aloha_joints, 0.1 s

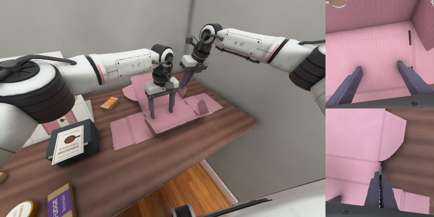R joints 102 39 -96 68 -80 76 -163, 633 -242 72, 26 19 -95, 23 -97 -13, 3. L joints 100 -13 -101 49 -74 87 -107, 509 -97 15, 1 0 -100, -22 98 0, 85. Torso joints 212. Base. Head -13 43. Camera 148 -17 387, 71 -16 -68, -22 -97 0
[1.742, -0.225, -1.758, 0.850, -1.300, 1.515, -1.873, 0.66, 1.778, 0.681, -1.672, 1.195, -1.389, 1.332, -2.842, 0.02, 0.212, 0.000, 0.000, 0.000, -0.226, 0.751]

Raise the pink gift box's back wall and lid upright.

[1.707, -0.227, -1.779, 0.849, -1.314, 1.485, -1.870, 0.67, 1.796, 0.861, -1.684, 1.507, -1.506, 1.199, -2.678, 0.04, 0.210, 0.000, 0.000, 0.000, -0.225, 0.751]
